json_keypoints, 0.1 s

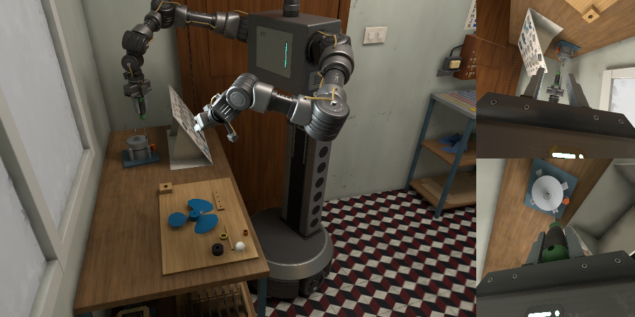R 595 -326 258, 0 0 -100, -93 -36 0, 33. L 531 114 326, 0 -78 -62, 100 0 0, 40. Base. Camera 1039 1063 842, -48 -71 -52, -82 57 -2
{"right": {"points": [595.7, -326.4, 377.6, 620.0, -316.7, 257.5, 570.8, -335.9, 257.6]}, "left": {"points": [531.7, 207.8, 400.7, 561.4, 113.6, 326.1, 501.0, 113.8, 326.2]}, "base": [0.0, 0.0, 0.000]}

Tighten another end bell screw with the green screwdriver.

{"right": {"points": [590.7, -339.6, 382.4, 603.0, -324.4, 262.4, 577.7, -354.9, 262.4]}, "left": {"points": [531.0, 207.8, 401.1, 560.7, 113.5, 326.6, 500.3, 113.9, 326.6]}, "base": [0.1, 0.0, 0.000]}
